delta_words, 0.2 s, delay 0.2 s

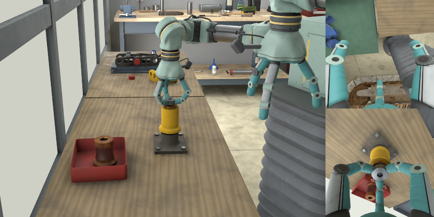R 25 445 1262, 0 100 0, 29 0 -96, 30, tips 0 -23 132, 20 11 132, -20 11 132. L 239 275 796, 0 100 0, -46 0 89, 142, tips 0 82 147, 71 -41 147, -71 -41 147. Base. Camera 1448, 0 34 94, 100 0 0

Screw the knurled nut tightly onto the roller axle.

R right 1 up 1 cw 42 close 15t500509494i485493491m512492491 L right 0 tipaway 0 B500500500
